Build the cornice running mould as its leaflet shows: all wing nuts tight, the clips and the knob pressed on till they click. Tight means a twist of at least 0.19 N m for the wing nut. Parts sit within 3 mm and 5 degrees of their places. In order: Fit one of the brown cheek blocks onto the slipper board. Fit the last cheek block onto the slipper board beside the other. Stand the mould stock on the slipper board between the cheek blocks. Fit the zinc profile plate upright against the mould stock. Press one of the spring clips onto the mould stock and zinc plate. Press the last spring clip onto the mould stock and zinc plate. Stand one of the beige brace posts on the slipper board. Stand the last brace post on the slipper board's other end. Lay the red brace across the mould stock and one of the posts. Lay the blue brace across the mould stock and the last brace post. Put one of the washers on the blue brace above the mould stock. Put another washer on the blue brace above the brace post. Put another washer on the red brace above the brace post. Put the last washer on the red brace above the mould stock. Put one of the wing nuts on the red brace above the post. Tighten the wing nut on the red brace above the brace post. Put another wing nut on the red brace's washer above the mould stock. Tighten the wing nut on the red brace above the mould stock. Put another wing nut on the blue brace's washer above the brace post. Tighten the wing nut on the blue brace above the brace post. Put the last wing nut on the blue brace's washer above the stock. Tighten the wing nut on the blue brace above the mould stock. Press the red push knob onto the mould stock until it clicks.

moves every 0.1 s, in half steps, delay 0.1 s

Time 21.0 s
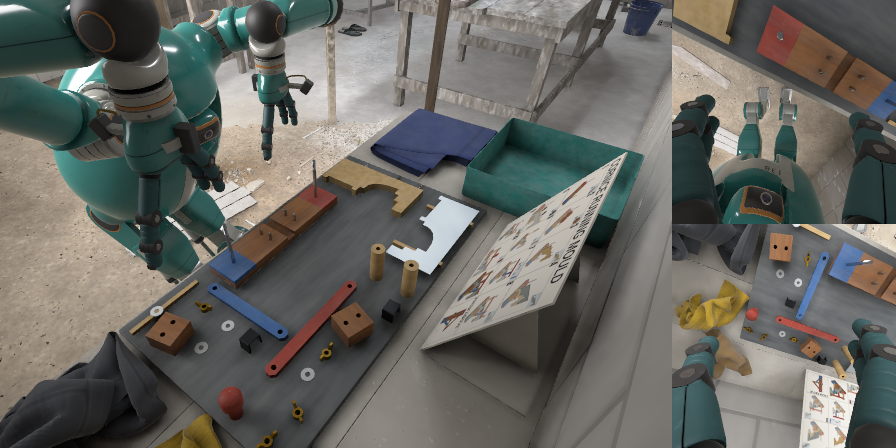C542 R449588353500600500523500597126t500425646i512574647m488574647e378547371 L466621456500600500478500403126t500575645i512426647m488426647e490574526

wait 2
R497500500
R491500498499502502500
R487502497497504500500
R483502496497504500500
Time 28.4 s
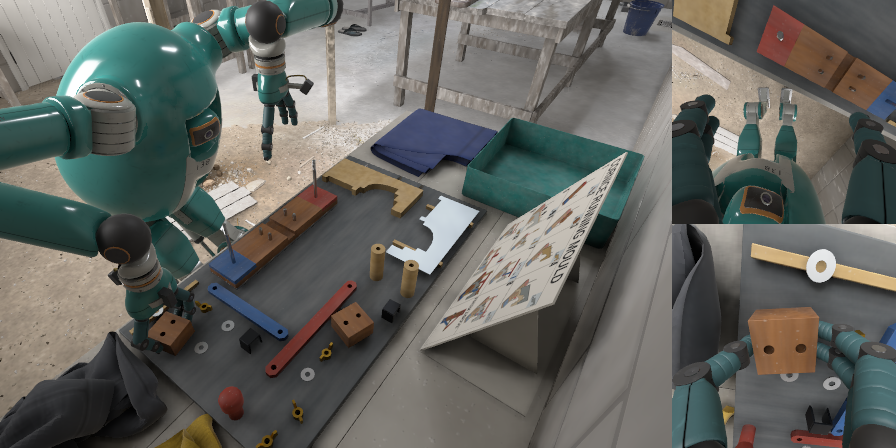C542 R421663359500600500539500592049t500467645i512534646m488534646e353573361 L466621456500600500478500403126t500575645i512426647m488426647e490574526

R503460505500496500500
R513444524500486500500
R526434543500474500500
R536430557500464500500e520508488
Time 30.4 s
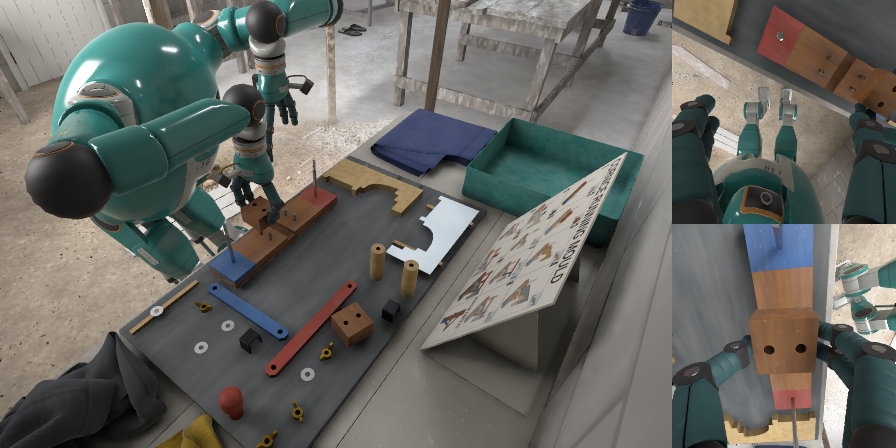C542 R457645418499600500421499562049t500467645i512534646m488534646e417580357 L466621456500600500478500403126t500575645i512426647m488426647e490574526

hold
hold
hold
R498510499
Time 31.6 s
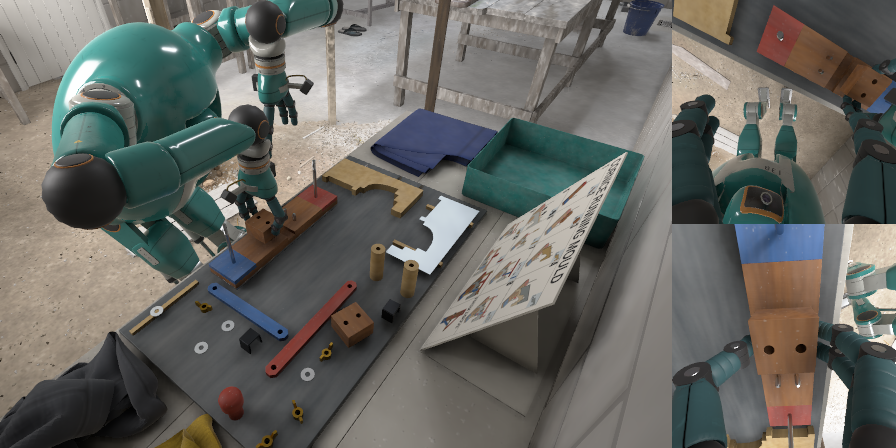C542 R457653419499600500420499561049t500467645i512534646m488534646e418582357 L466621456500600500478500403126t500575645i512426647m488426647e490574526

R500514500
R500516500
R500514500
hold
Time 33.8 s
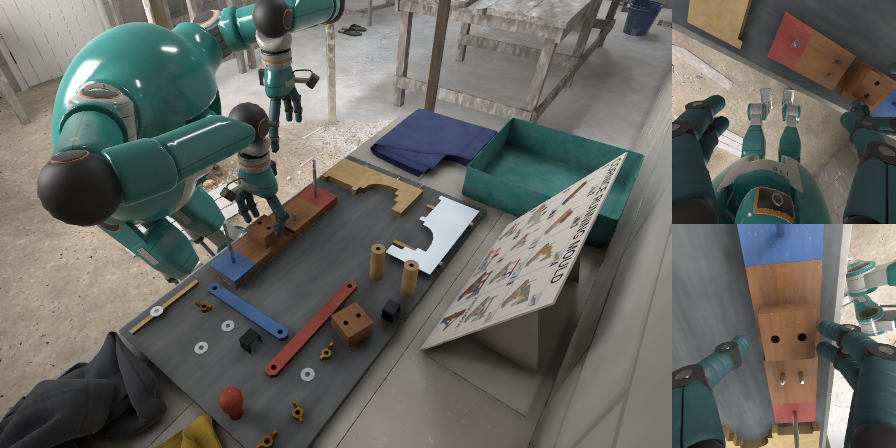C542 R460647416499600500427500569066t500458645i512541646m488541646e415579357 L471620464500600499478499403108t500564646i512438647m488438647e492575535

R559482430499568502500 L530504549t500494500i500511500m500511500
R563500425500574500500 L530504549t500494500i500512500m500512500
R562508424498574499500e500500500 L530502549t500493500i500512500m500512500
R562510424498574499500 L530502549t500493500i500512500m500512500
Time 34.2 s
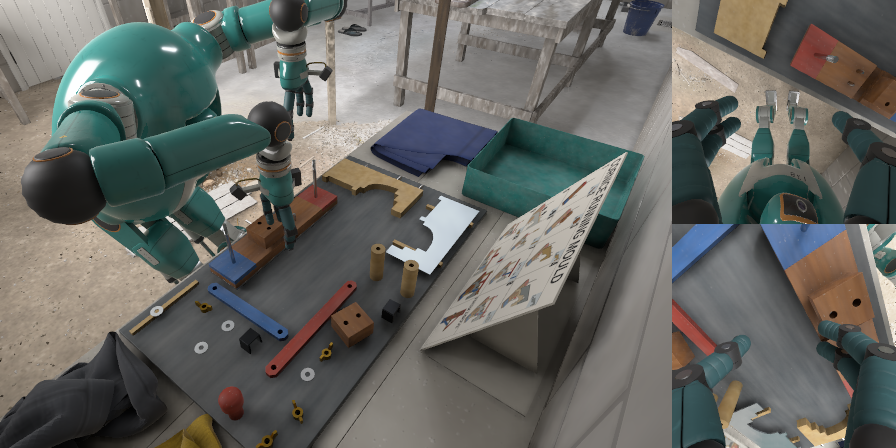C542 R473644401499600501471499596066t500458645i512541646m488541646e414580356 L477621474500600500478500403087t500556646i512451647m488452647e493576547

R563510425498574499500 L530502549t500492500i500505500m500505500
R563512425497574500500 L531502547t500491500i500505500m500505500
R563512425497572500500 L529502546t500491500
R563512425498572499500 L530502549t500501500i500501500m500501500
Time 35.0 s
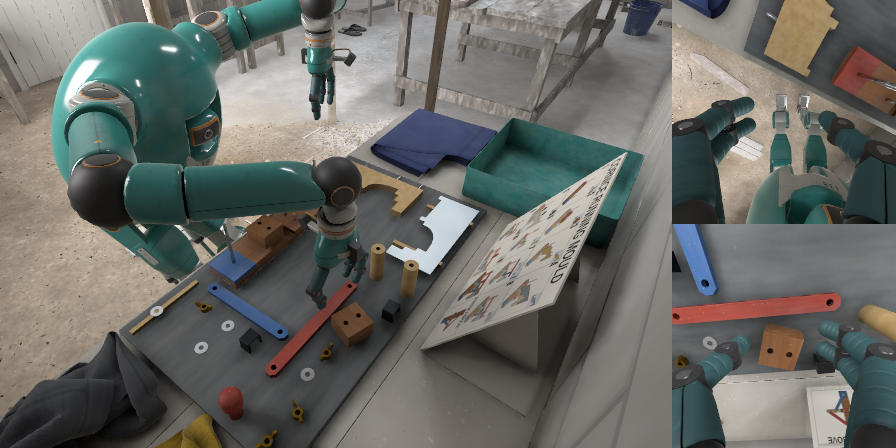C542 R500649368499600501573500569066t500458645i512541646m488541646e427586361 L490622495500600500478500402060t500541645i512464646m488464646e490580568

R521530476498524499500
R508520491 L500500500500500500500
Re502494501
hold
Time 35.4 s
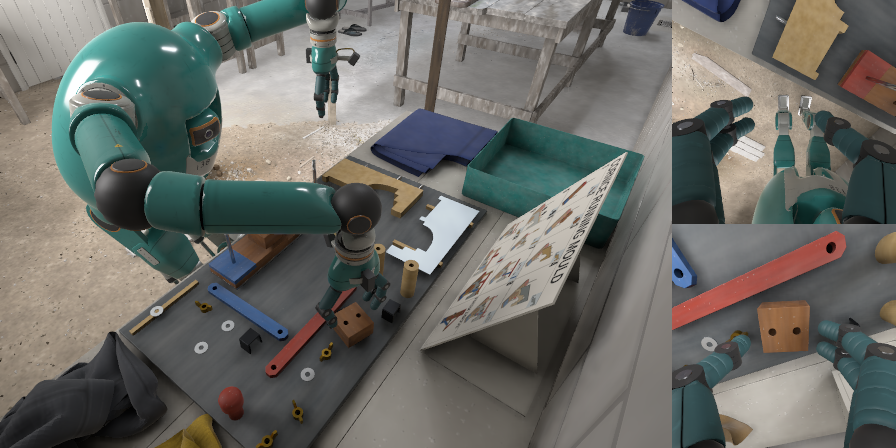C542 R503653363500600501583500556066t500458645i512541646m488541646e430587362 L491623497500600500478500403060t500539645i512462647m488462647e490580569

hold
R502512501t500499500i500501500m500501500
R502526501
R500530500
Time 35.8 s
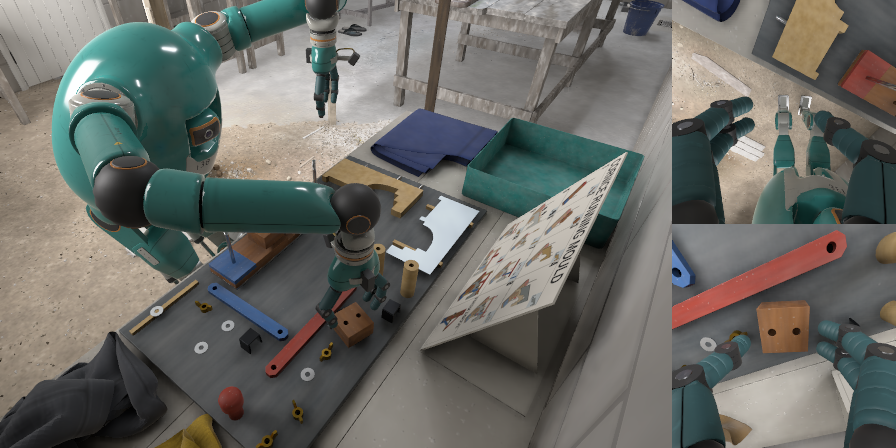C542 R504655363500600501583500556066t500458645i512541646m488541646e430588362 L491623497500600500478500402060t500539645i512462647m488462647e490580569

R500528500
R500526500
R500524500
R500516500
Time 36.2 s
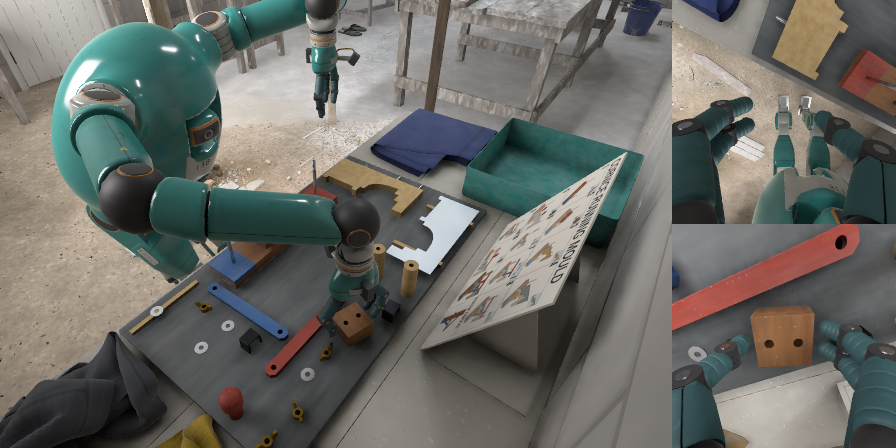C542 R504661363500600501583500556067t500457645i512541646m488541646e430590362 L491623497500600500478500403060t500539645i512462647m488462647e490580569

hold
hold
Rt500504500i500496500m500496500
Rt500512500i500488500m500488500
Ri500488500m500488500
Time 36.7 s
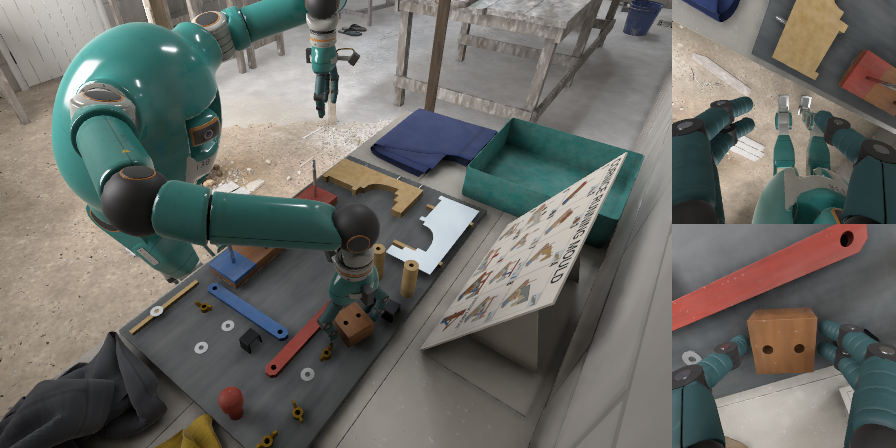C542 R504663363500600501583500557064t500459645i512540646m488540646e430591362 L491623497500600500478500403060t500539645i512462647m488462647e490580569

Rt500508499i500494499m500494499
Rt500518495i500487497m500487497
Rt500530490i500478494m500478494
Rt500532488i500475493m500475493
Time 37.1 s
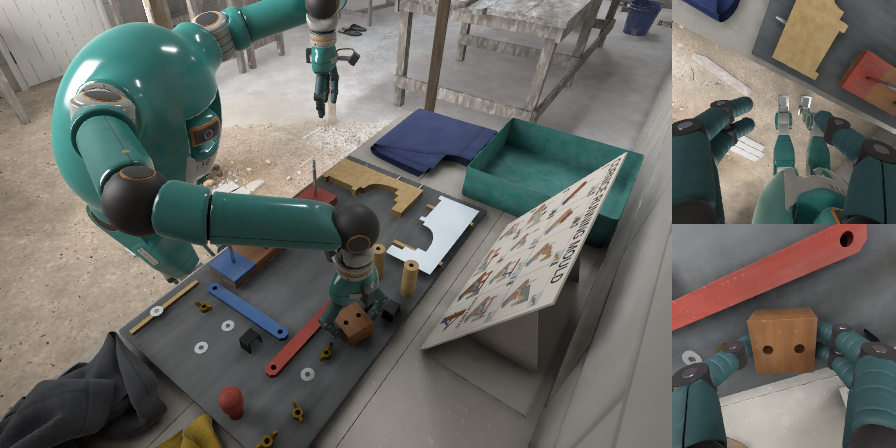C542 R504663363500600501582500557050t500466645i512534646m488534646e430591362 L491623497500600500478500403060t500539645i512462647m488462647e490580569

Rt500533489i500473493m500473493
hold
Rt500532489
hold
R500496500
R500478503
R498460509500494500500
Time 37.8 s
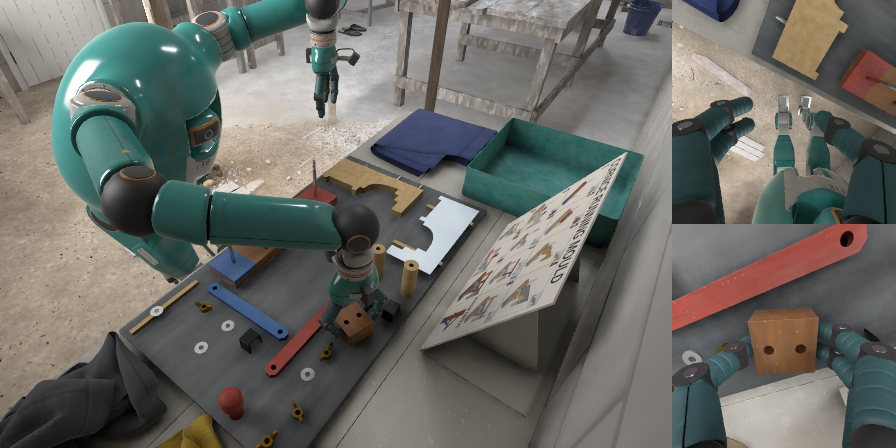C542 R504662363500600501582500557049t500467644i512534646m488534646e430590362 L491623497500600500478500403060t500539645i512462647m488462647e490580569

R483456533500474500500
R468460562500452500500
R460466581500438500500
R457470592502432501500
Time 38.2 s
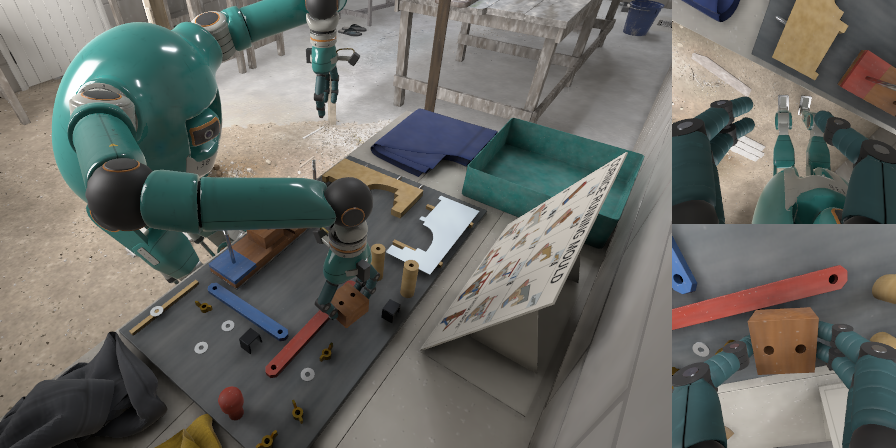C542 R499653373500600500566500576049t500467644i512534646m488533646e425585360 L491623497500600500478500403060t500539645i512462647m488462647e490580569

R455474593502430501500
R455474593502428501500
R454472592502428501500e496482502
R455472593502428501500e506480508
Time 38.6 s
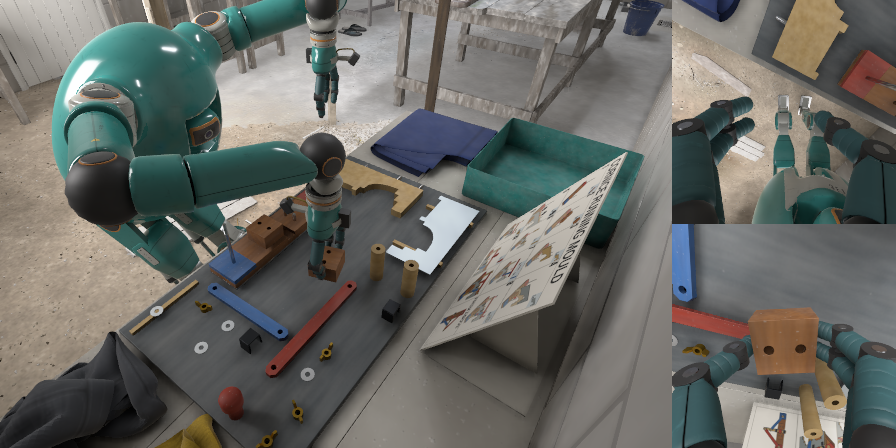C542 R489647394500600500517500599049t500467644i512534646m488533646e423582360 L491623497500600500478500402060t500539645i512462647m488462647e490580569

R455474593502430501500
R454476595502430501500
R454482595502428501500
R455492593502428501500
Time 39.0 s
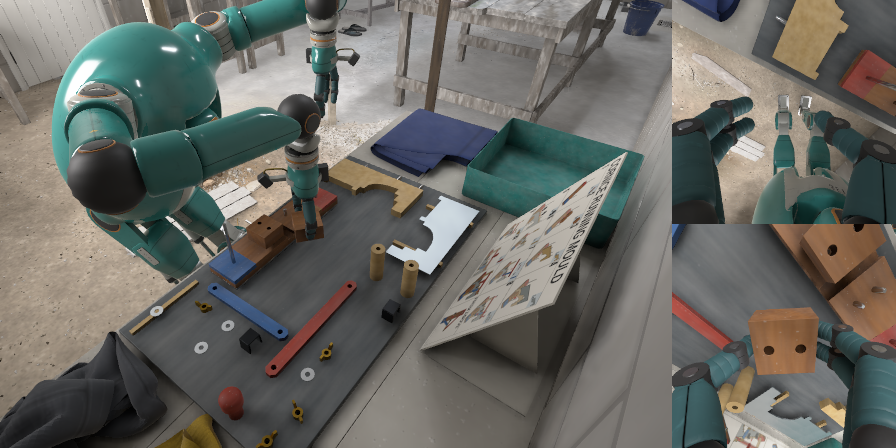C542 R479642414500600500463500593049t500467644i512534646m488533646e427579362 L491623497500600500478500403060t500539645i512462647m488462647e490580569

R458504587502434501500
R461516580502440501500
R472528555502458501500e532508521
R486532530500478500500
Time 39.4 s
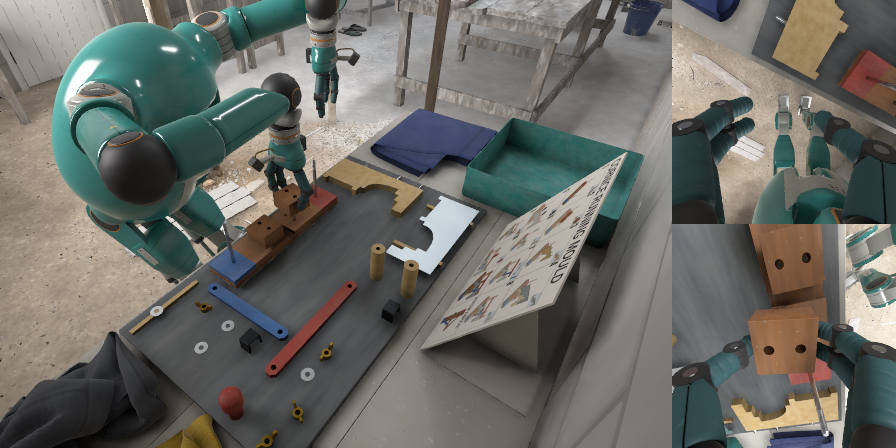C542 R470644432500600500424500565049t500467644i512534646m488534646e435581368 L491623497500600500478500403060t500539645i512462647m488462647e490580569

R494522513500492500500
hold
R500500500502500501500
hold
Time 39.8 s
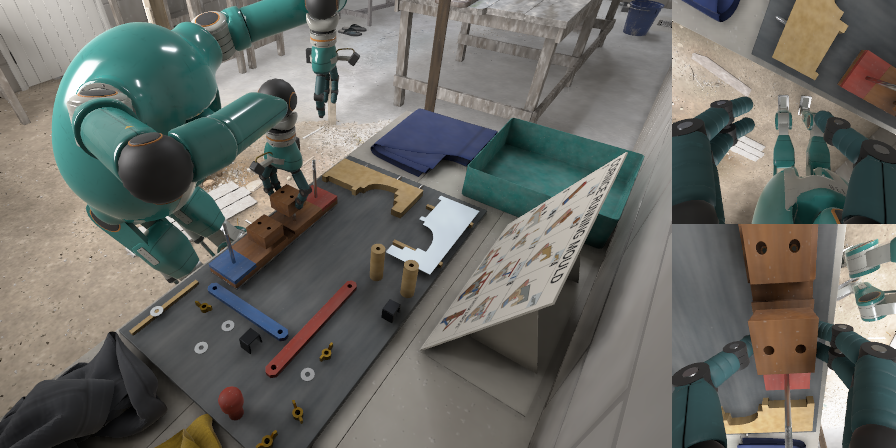C542 R469647435499600500420500560049t500467644i512534646m488533646e437582369 L491623497500600500478500403060t500539645i512462647m488462647e490580569

hold
R501510498
R501518498
R501514498499498502500
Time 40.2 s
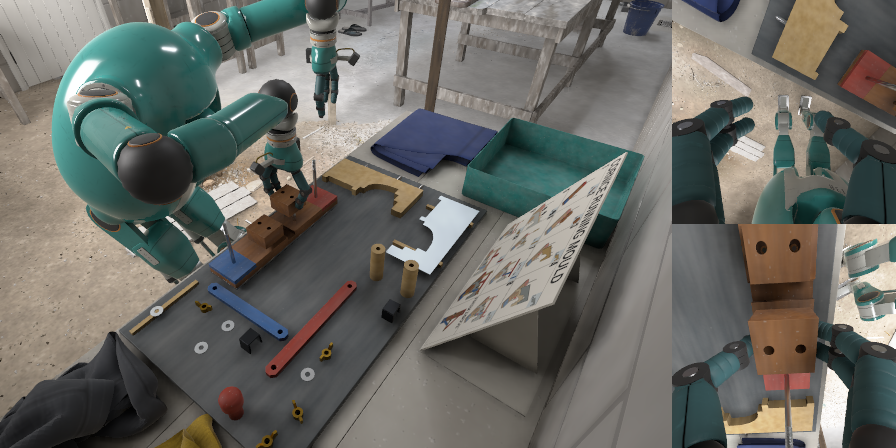C542 R469649435499600500420499560049t500467644i512534646m488533646e437583368 L491623497500600500478500403060t500539645i512462647m488462647e490580569

R501508498
R500506500500500500500
R500508500
R500512500
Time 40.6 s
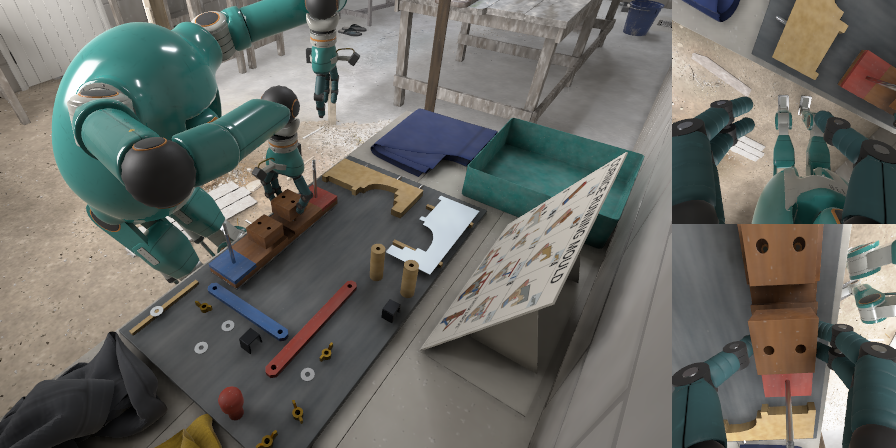C542 R469651435499600500420499560049t500467644i512534646m488533646e437584368 L491623497500600500478500402060t500539645i512462647m488462647e490580569

R500514500
R500516500
R500516500
R500514500
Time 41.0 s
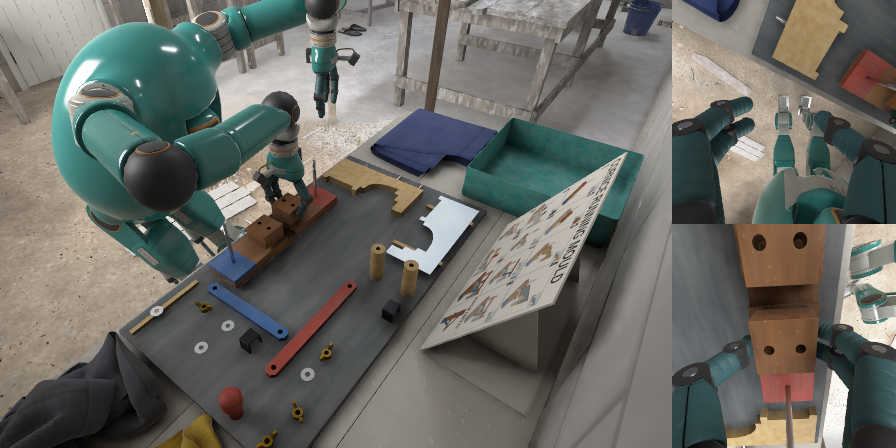C542 R469654435498600500420499560049t500467644i512534646m488534646e438586368 L491623497500600500478500402060t500539645i512462647m488462647e490580569

R500512500
hold
R500502500
hold
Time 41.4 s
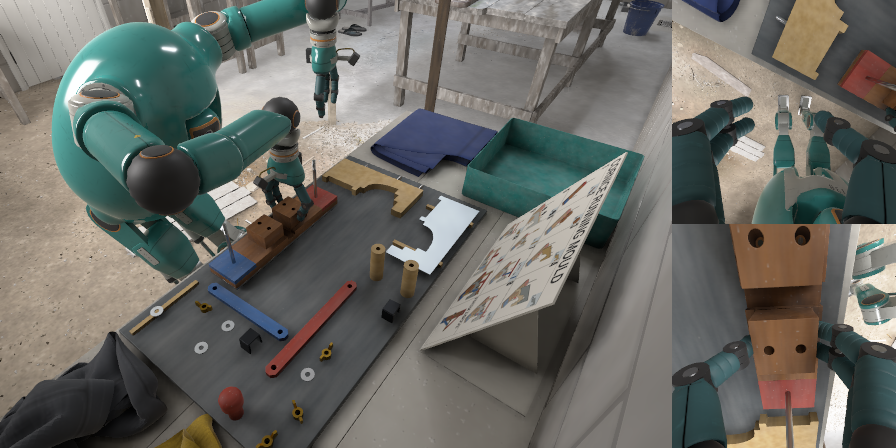C542 R469656435499600500420499560052t500466645i512535646m488535646e438587368 L491623497500600500478500403060t500539645i512462647m488462647e490580569

hold
Rt500517496i500486497m500486497
Rt500501500i500499500m500499500
Rt500499500i500501500m500501500
Rt500498500i500503500m500503500
Rt500497500i500503500m500503500
Rt500494500i500506500m500506500
Rt500493500i500505500m500505500
Rt500495501i500503500m500503500
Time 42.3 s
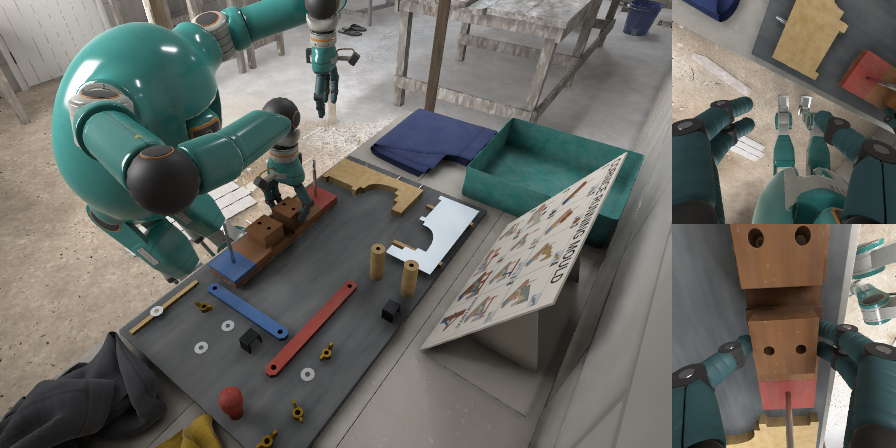C542 R469656435499600500420499560063t500460645i512540646m488540646e438587368 L491623497500600500478500403060t500539645i512462647m488462647e490580569

Rt500498501
hold
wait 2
R500482500
R498462496
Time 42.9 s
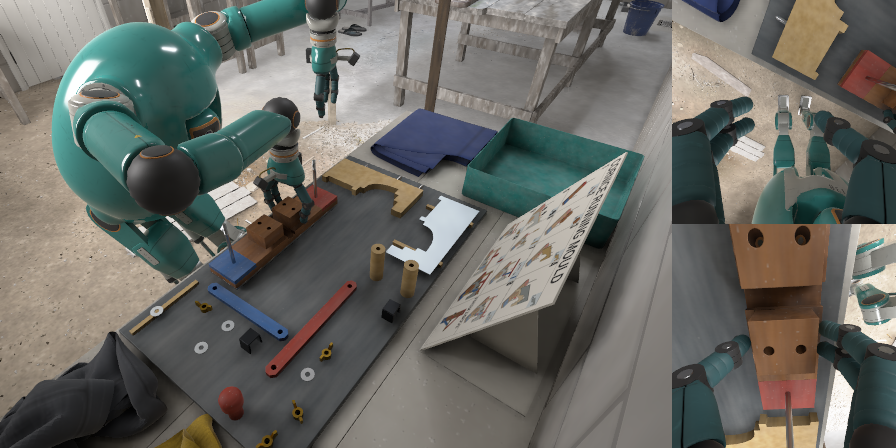C542 R469655435498600500420499560065t500458646i512541646m488541646e438586368 L491623497500600500478500403060t500539645i512462647m488462647e490580569

R495448478
R490444455
R487452432
R484460416e418474457
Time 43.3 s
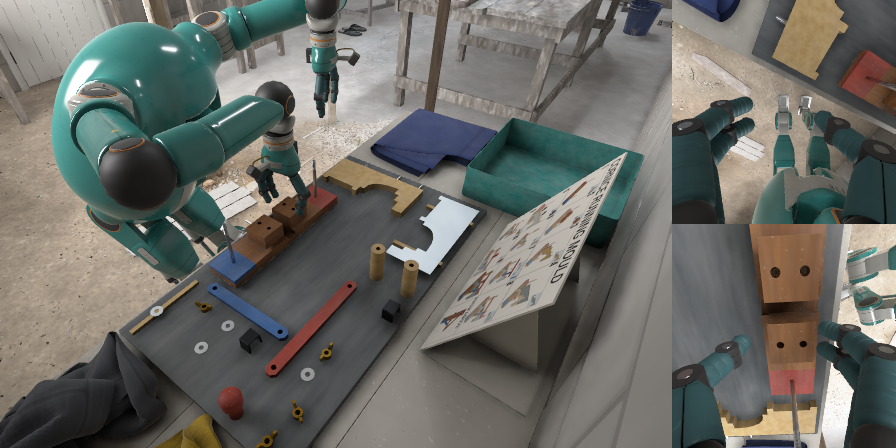C542 R467644426499600500420499560065t500458646i512541646m488541646e428581363 L491623497500600500478500403060t500539645i512462647m488462647e490580569

R482466409e414480462
R481470408e411482467 Le500492500
R479474407
R481472405 L500498500
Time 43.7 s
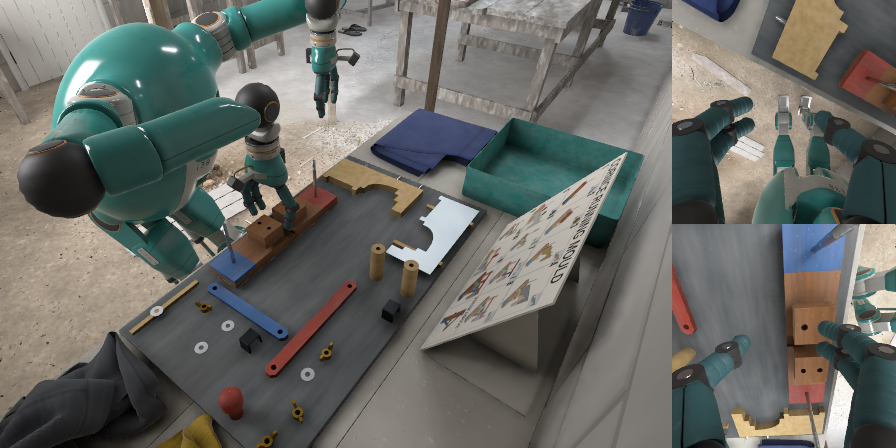C542 R463637405499600500420499560065t500458646i512541646m488541646e409577355 L491623497500600500478500402060t500539645i512462647m488462647e490580570

R481472408
R481472408
R481472408
R482472406
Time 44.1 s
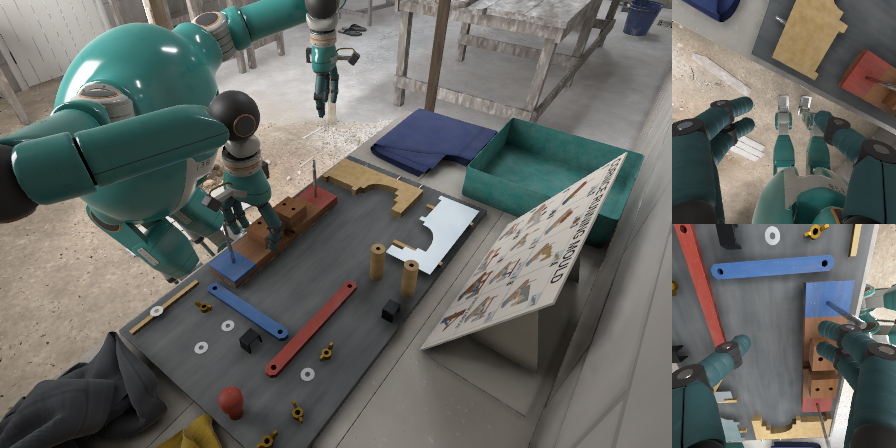C542 R459631385499600500420499560065t500458646i512541646m488541646e392575353 L491622497500600500478500403060t500539645i512462647m488462647e490579570

R482472406
R481472408
R481474414498500499500
R483478421
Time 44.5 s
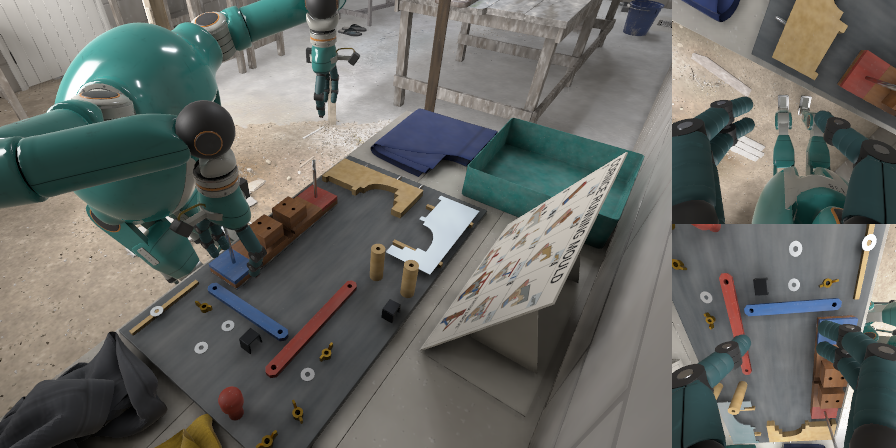C542 R454624365499600500420499560065t500458646i512541646m488541646e382575353 L491622497500600500478500403060t500539645i512462647m488462647e490580570

R486486436
R490492455
R497496476
hold
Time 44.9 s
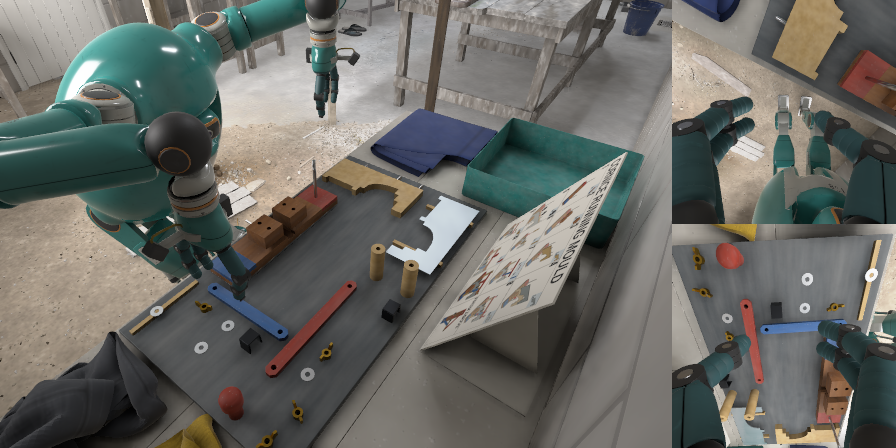C542 R452622355500600500420500560065t500458646i512541646m488541646e379574354 L491622497500600500478500403060t500539645i512462647m488462647e490580570

R500500500
hold
hold
B502503498
B505508494
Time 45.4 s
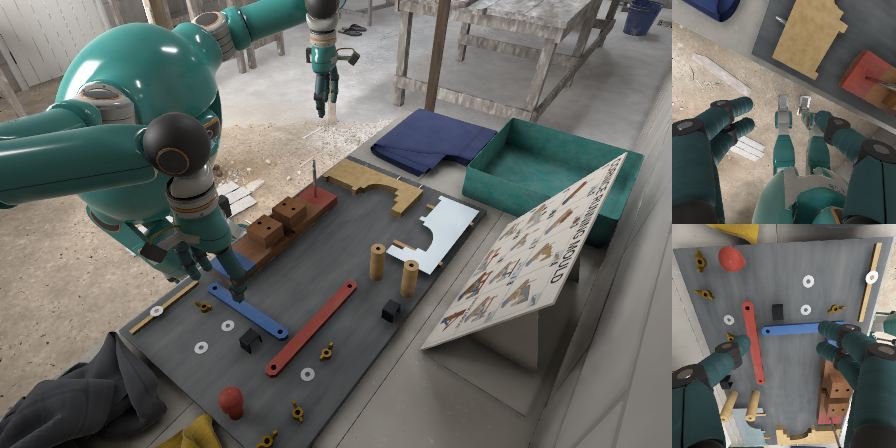C542 R452622354500600500420500560065t500458646i512541646m488541646e379574354 L491622497500600500478500403060t500539645i512462647m488462647e490579570

B508514489
B512519485
B515524482
B517528479
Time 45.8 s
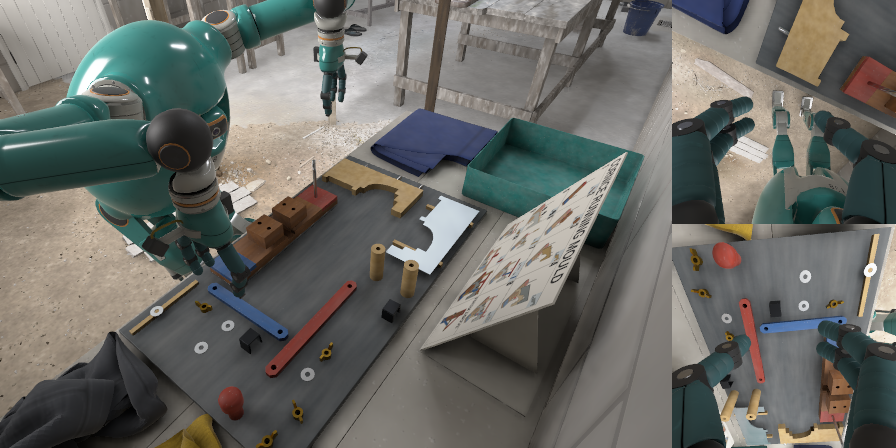C542 R453622358500600500423500563065t500458646i512541646m488541646e380574360 L498622499500600500473500404060t500539645i512462647m488462647e500579571

B519531476
B521533474
B522534473
B522534473
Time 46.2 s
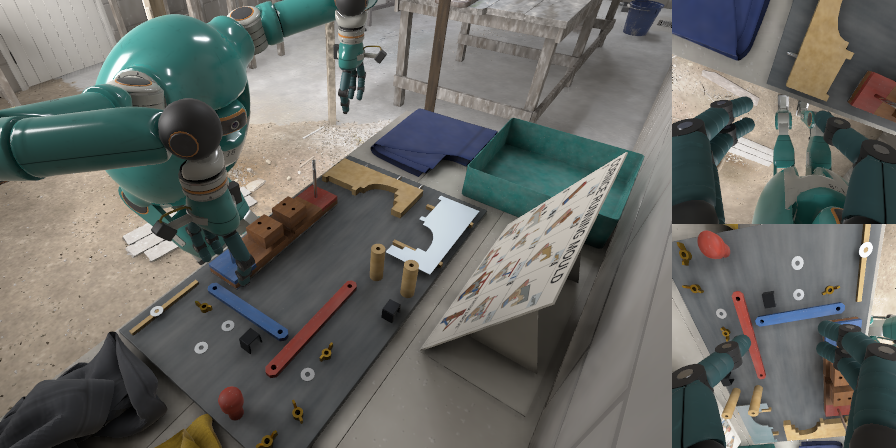C542 R455622365500600500429500570065t500458646i512541646m488541646e382574372 L512622502500600500465500406060t500539645i512462647m488462647e518579573

B522534473
B521533474
B520531476
B518528478
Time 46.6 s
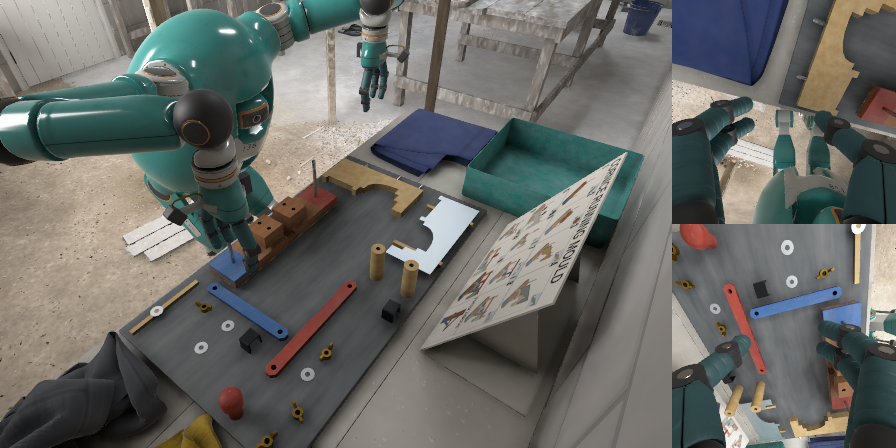C542 R457622371499600500434500575065t500458646i512541646m488541646e385574385 L523623503500600500459500409060t500539645i512462647m488462647e537579574

B515524481
B512519485
B509514489
B506509493
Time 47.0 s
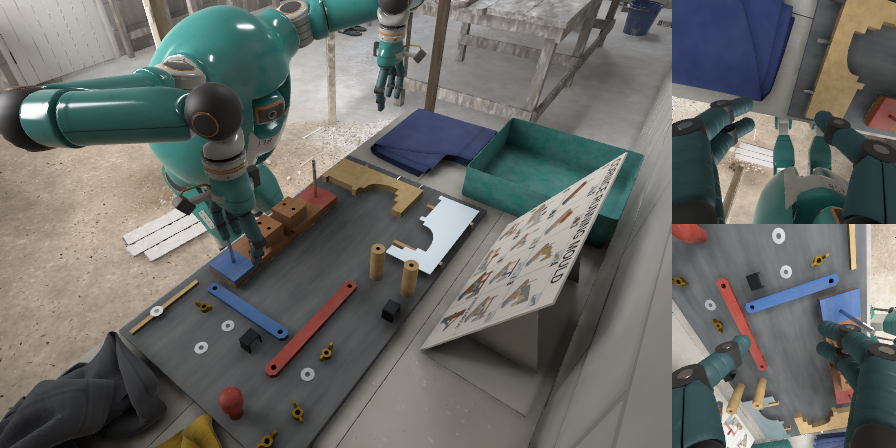C542 R459622375499600500437500578065t500458646i512541646m488541646e387574392 L531623503500600500454500411060t500539645i512462647m488462647e548579573

hold
hold
hold
hold
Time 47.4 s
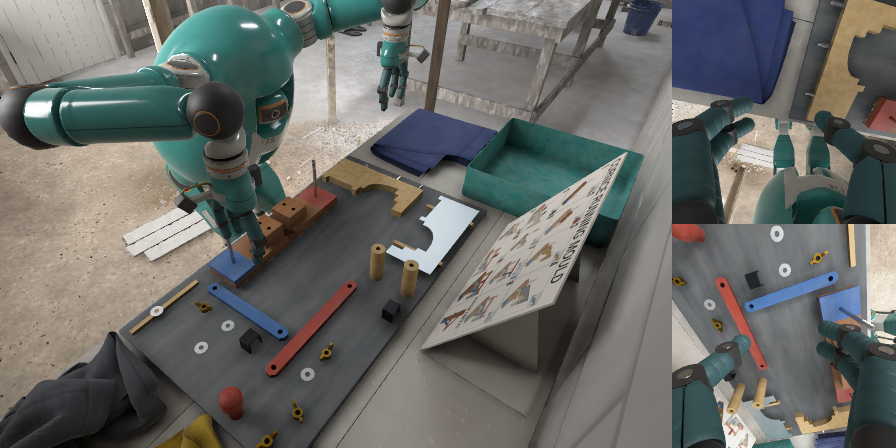C542 R458622375499600500438500578065t500458646i512541646m488541646e387574392 L532622503500600500454500411060t500539645i512462647m488462647e549580573

hold
R513502516500490500500t500504500i500496500m500496500 L508496515
R523504532500480500500t500505500i500495500m500495500 L517492530
R536510551500470500500t500505500 L525494548
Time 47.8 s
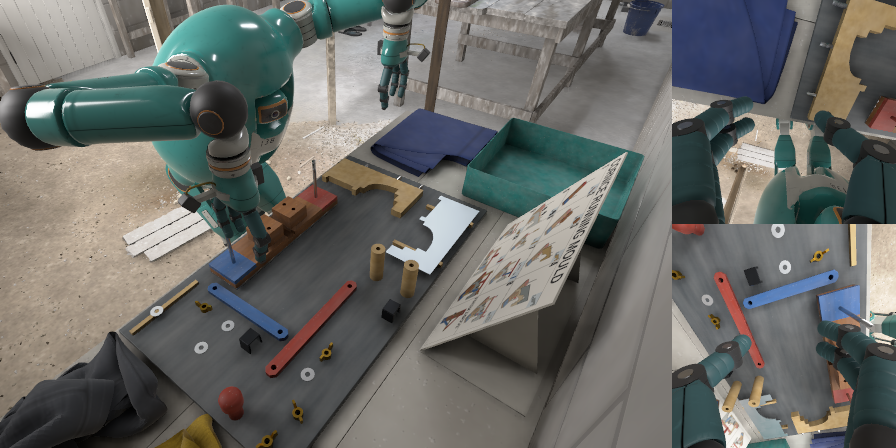C542 R461623378499600500432500573060t500461646i512538646m488538646e389574392 L534622506500600500454500411060t500539645i512462647m488462647e549579577

R548516564500462500500t500508499i500494500m500494500 L533498560
R553520574500458500500t500501500i500499500m500499500 L537500565
R555524578500454500500 L535500564499500502500
R556524579503452500500i500501500 L530504551
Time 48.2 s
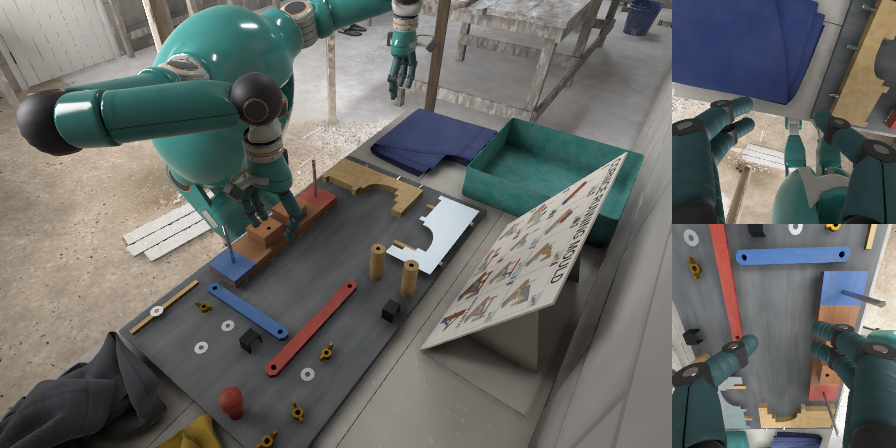C542 R472627393499600499413500548053t500464645i512535646m488535646e399576388 L541621520500600500454500411060t500539645i512462647m488462647e546580592

R559524579503452500500t500499500 L522506536
R559524579500452500500e576506491 L511506517
R556526579500452500500 L503502505
R556524579501454498500
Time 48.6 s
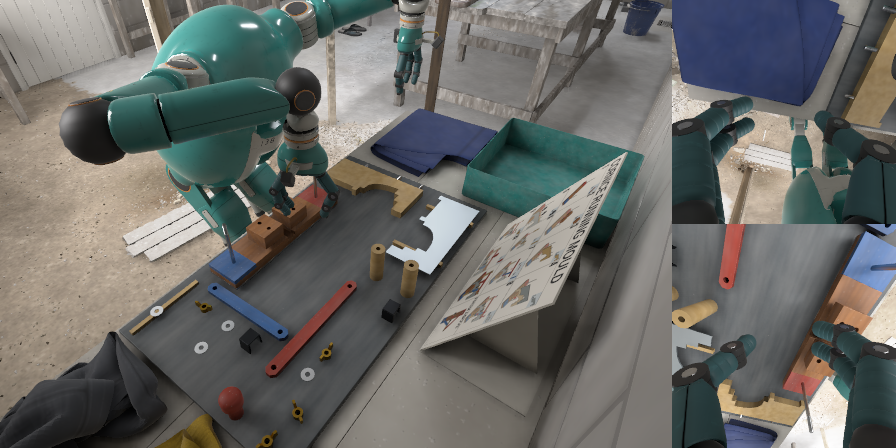C542 R485632411499600499401499514055t500463645i512535646m488535646e415578386 L544622525500600500454500411060t500539645i512462647m488462647e544581597

R558524580501454498500
R559524579501452498500
R556524579502452501500
R556524579500454500500e591516522
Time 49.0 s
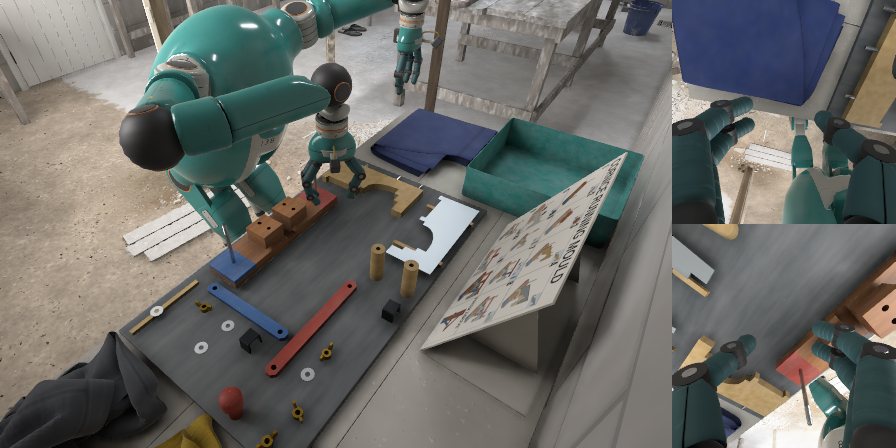C542 R498638428499600499403499477055t500463645i512535646m488536646e436582388 L544622525500600500454500411060t500539645i512462647m488462647e544581597

R556524579501454498500e588510529
R556524579501452498500
R556524579501452498500
R559524579501452498500
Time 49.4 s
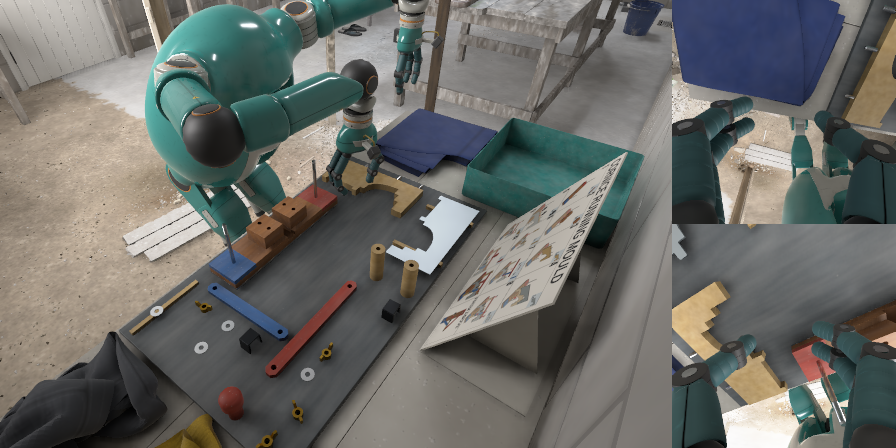C542 R510643446500600499417499444055t500463645i512535646m488536646e456586396 L544622525500600500454500411060t500539645i512462647m488462647e544581597

R559524579500452500500
R556524579500454500500
R555524578501454498500
R553524574501456498500
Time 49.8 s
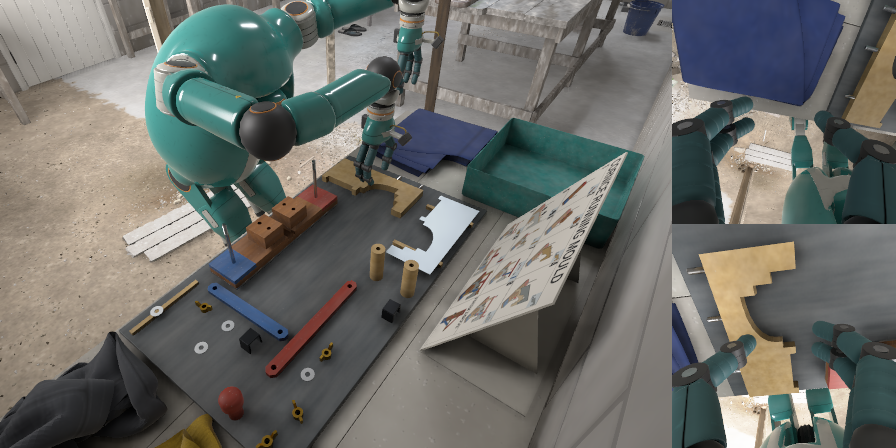C542 R523648463499600500442499419055t500463645i512535646m488536646e473590408 L544622525500600500454500411060t500539645i512462647m488462647e544581597

R547526566501460498500
R531530544501474498500
R516532521501488498500
R505520507
